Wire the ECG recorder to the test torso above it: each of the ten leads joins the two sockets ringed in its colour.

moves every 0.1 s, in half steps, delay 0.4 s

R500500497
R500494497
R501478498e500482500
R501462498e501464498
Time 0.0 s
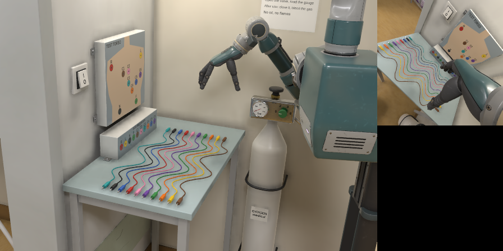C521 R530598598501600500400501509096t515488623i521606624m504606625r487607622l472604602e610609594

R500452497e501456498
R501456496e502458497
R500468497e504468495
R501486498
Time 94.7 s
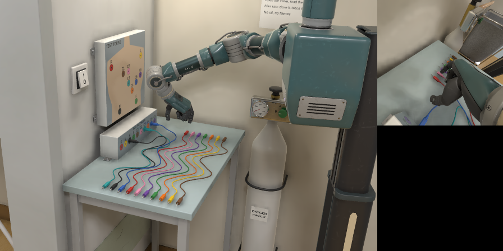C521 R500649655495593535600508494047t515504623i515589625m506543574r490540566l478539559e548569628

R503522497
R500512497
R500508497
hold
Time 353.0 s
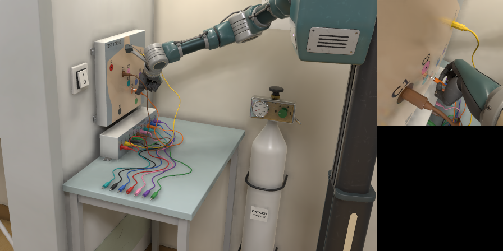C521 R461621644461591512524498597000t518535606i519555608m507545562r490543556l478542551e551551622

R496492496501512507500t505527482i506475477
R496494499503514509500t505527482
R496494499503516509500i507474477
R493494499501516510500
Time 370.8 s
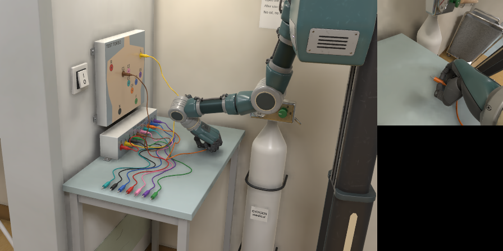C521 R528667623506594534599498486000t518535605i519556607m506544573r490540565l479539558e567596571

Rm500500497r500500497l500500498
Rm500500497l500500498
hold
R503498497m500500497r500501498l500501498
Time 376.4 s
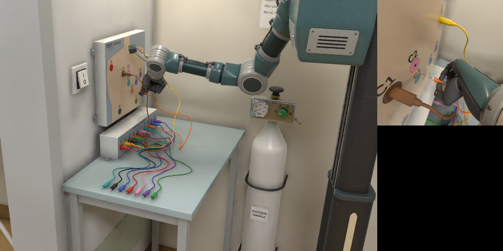C521 R464622641461591515532498595000t518535606i519556608m506545562r490543556l478542550e557586591

R496496499
hold
R500494497
R500494497
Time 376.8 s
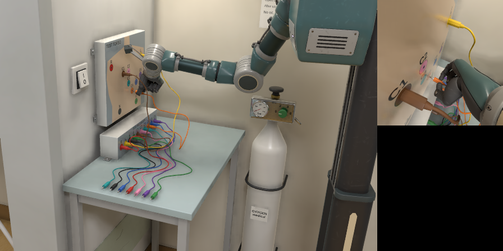C521 R462622642463592513530498595000t518535606i519556608m506545562r490543556l478542550e554585591

R499496499
R497498500
R496500499
R496500499t501508496i502491494
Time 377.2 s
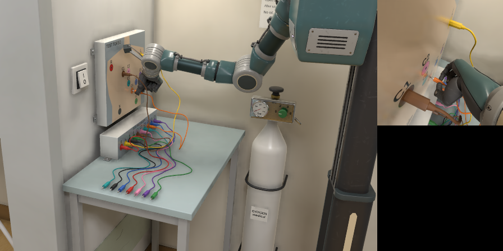C521 R461622642463592513530498595000t518535606i519556608m506545562r490543556l478542550e553585591

R494498500t501510496i502490493
Rt502511495i503488492
Rt502512494i503487491
Rt502514493i503486490
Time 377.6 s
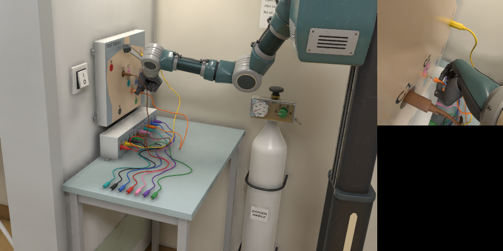C521 R461622642463592513530498595000t518535606i519556608m506545562r490543556l478542550e552584591

Rt503515493i504485490
Ri503485490
Rt503517490i504483487
R497496497501502504500t505525482i506476479m500500501r500500501l500500501
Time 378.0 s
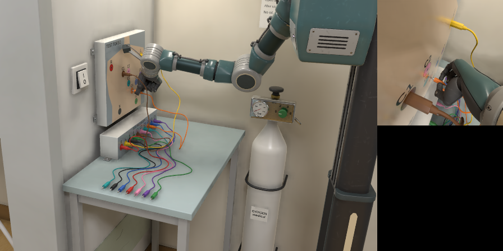C521 R461622643463592514530498595000t517535606i519555608m506545562r490543556l478542550e552584591

R497494497503506509500t505526481i506475478e503500503
R496492496503508511500t506527481i507474478
R496490496503508511500r500500499
R492490497504508510500
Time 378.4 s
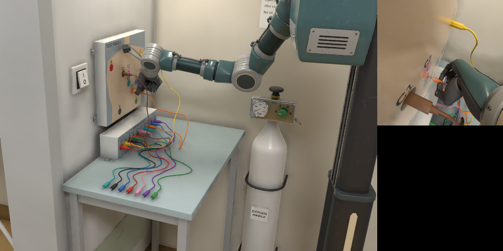C521 R461622643463592514531498595000t517535606i519556608m506545563r490543556l478542551e552584591

R487490498504508510500
R486490500t506526481i507473476m500500499
R486492500501502504500
R483492503
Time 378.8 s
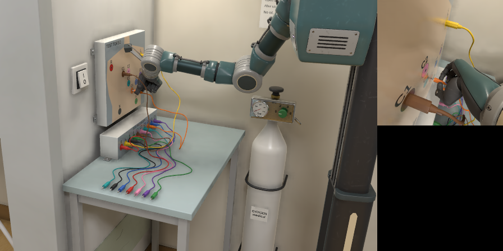C521 R460621642458589517536499593000t517536606i518556609m506545563r490543556l478542551e553585591

R480492503
R477492503
R476494501
R477494503
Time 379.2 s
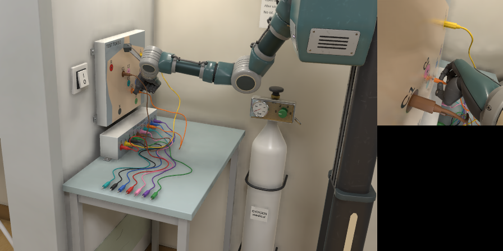C521 R459621643456588520539499592000t516537606i518557609m506545563r490543556l478542551e551585589

R479494501t506526480i507473477
R477494503
hold
hold
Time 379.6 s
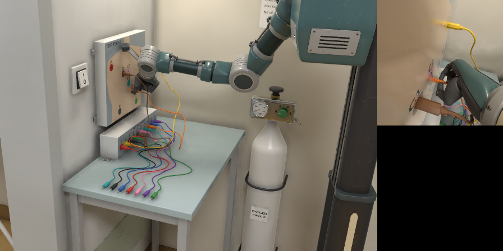C521 R458621643456588520539498592000t515537606i518557609m506545562r490543556l478542551e549584589

hold
R494496500
R506498497501498499500t506520487i505477484
R507498496t502507496i502491495
Rt499500500i500501500
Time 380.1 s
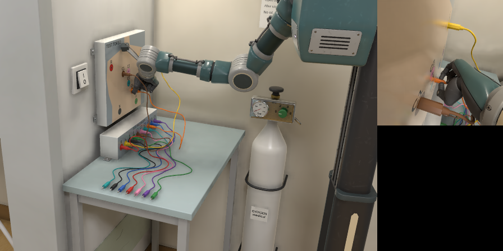C521 R457621643456588520540498592000t513538605i518558609m506545562r490543556l478542551e548584589

R503498494500500500500t499499500
Rt499498500i499502500
Rt500497499i500502499
Rt500494500i499505499m500500502r500499501l500499501
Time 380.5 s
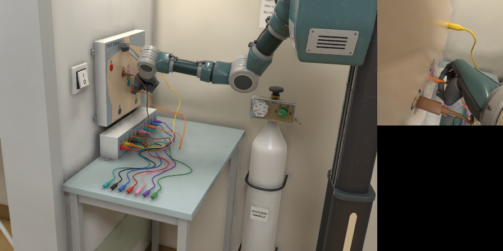C521 R457621643457588520539498592000t514537605i518558609m506545562r490543556l478542551e549584589

Rt502493502i499507499m500499506r500499502l500500503
Rt503496501i500504499m500498507r500498506l501498505
Ri500501499m500499507r500499504l501499503
Rt502500500m500500506r500497504l501498503
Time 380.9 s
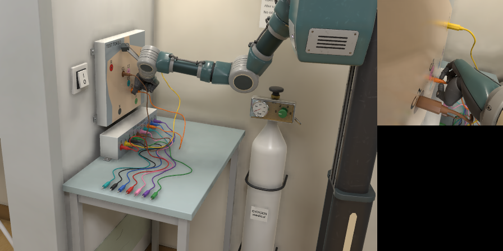C521 R457621643457588520539498592003t513535605i518561609m506545562r490543556l478542551e550584589

R509494497i500499500r500498503l501499503
R517492495r500499503
R528488489
R536484485r500501501l500500501
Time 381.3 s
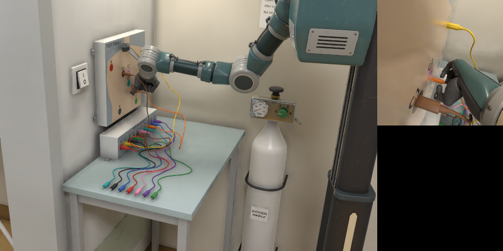C521 R458621643457588520539498592010t516529606i517566608m506543571r490541561l478540556e550584589

R544488482r500501501l500500501
R548496478500498500500r500501501e549510508
R564500468500494500500r500501501
R575502457501490499500
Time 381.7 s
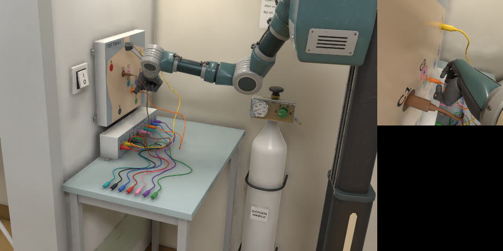C521 R461619642457588520539498592010t517529606i517565608m506543574r490539564l479539559e553586589

R587504443500486497500
R586504433500480497500
R577504422500474497500e603500500
R563506413501468496500e593492504
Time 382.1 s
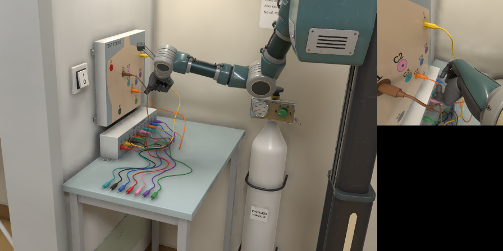C521 R472618637456588519536498593009t517530606i517565608m506543574r490540565l479539559e564588590

R546510410500464494500e576488504
R531510411500462494500e562488503
R519510414499462496500e545486506
R512510415499462496500e535488507
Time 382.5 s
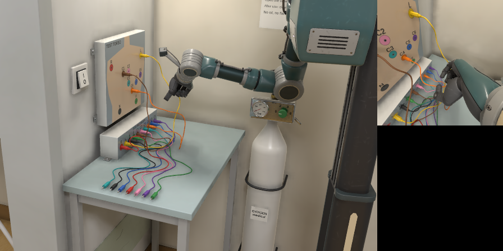C521 R489619622456589513521497598009t517530606i517565608m506543574r490540566l479539559e585591589

R508510417499462496500e524488510
R504512418500462494500
R499512419500462494500
R498512418499460496500t500497500i500502500
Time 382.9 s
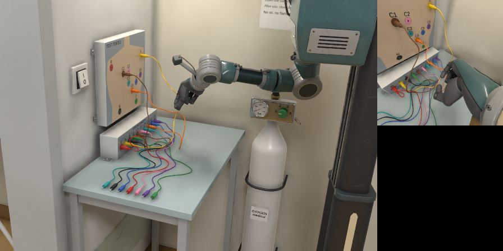C521 R495622604457590501494497600009t517530606i517565608m506543574r490540566l479539559e598588590

R497512419499460496500t500491502i499508500e498492516
R495514421500462494500t498487502i498513500e491492517
R492514424500462494500t497484508i498516508
R492514424497462494500t498485513i498517516
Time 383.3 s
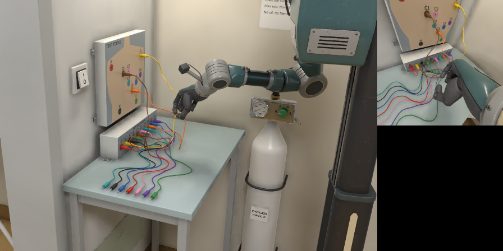C521 R496625587462592489467498594010t517529606i517565608m506543574r490540566l479539559e602587591

R494516425497462494500t500488514
R492516426499462496500
R492516429499460496500
R492516429499460496500
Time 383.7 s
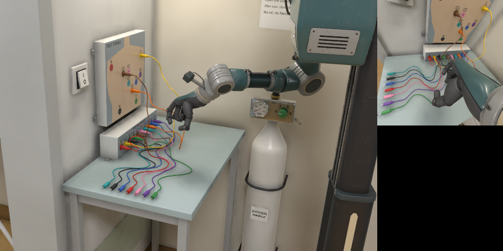C521 R495628571471593480443500582034t515514613i515582614m506543574r490540566l479539559e600586593

R494518433500462494500e466498514
R494518433500462494500e462498512
R492522438499462496500e460500511
R492528438499462496500t500499500
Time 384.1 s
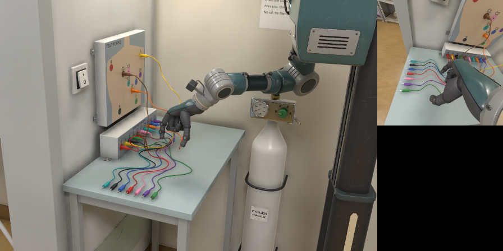C521 R494632556482594472422504563047t515504624i514590624m506543574r490540566l479539559e595587594

R491534442499466496500
R491540448500470497500
R493544462499478499500
R496542476499488499500
